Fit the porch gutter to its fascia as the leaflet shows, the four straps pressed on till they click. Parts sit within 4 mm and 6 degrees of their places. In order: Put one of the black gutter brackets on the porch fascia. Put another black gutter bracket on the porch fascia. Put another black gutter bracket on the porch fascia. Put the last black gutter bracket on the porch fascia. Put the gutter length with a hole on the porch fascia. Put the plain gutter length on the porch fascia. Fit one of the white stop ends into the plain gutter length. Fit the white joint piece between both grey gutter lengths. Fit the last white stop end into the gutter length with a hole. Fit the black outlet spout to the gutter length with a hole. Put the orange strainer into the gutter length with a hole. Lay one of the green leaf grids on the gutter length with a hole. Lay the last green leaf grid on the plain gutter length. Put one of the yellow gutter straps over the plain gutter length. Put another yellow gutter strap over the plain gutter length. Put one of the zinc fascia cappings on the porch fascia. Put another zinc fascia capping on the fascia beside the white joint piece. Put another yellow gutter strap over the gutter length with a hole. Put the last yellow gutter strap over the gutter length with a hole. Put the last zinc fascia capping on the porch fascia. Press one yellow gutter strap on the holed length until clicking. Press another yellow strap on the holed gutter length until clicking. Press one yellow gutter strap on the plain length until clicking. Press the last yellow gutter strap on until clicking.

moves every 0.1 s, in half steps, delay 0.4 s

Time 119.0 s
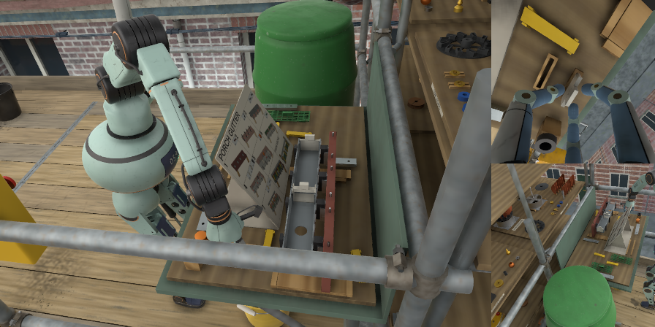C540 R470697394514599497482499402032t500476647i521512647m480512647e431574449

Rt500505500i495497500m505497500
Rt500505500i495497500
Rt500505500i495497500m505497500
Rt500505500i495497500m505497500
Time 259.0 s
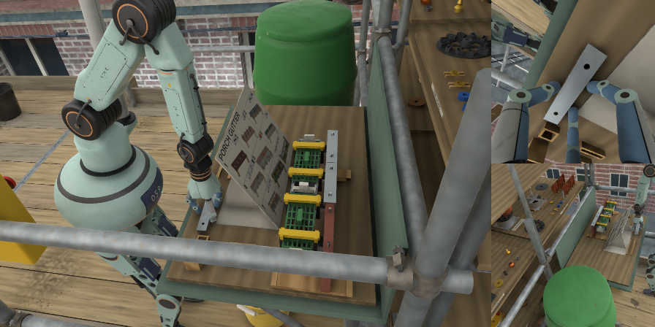C540 R448707443498600501599502486047t500469648i527516647m473516647e438558448

Rt500513495i496494498m504494498
Rt500515494i496491497m504491497
Ri495490497m504490497
Rt500515493m505490497
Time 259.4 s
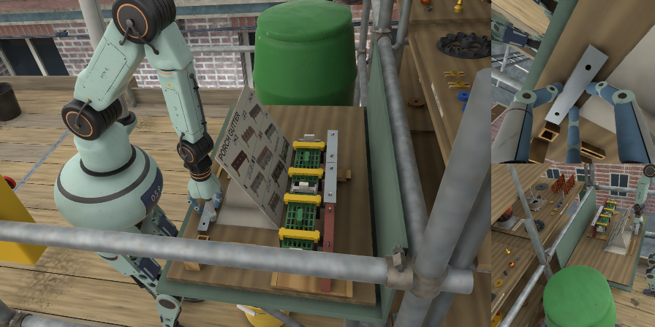C540 R447706443498600501599502486041t500475648i526517647m475517647e438558448

R500498500
R500488500
R500472500
R500446500
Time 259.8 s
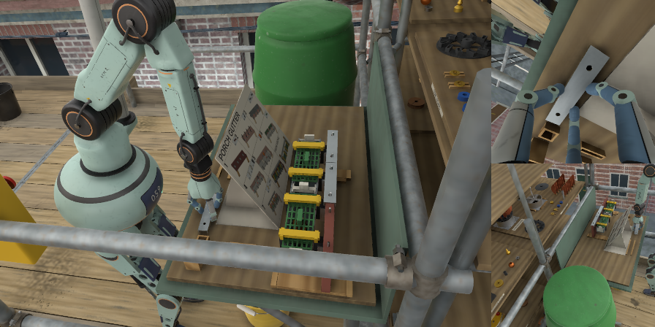C540 R448707443498600501599502486040t500476648i525517647m475517647e438558448

R500420500
R500398500
R500386500
R501380498
